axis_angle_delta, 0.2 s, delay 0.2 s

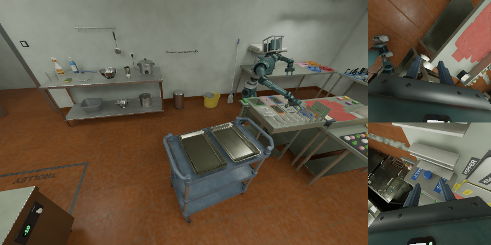R 618 -476 1017, 78 17 -60, -60 49 -64, 47. L 367 297 1074, 36 -8 -93, 91 -18 37, 42. Base. Camera 424 -2271 1882, -46 61 -64, 78 62 3

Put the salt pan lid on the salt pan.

right position: 0.3 -0.2 0.1; rotation: 0.58 -0.81 0.08 1.3
left position: 0.0 0.0 0.0
base: 0.0 0.0 0.0
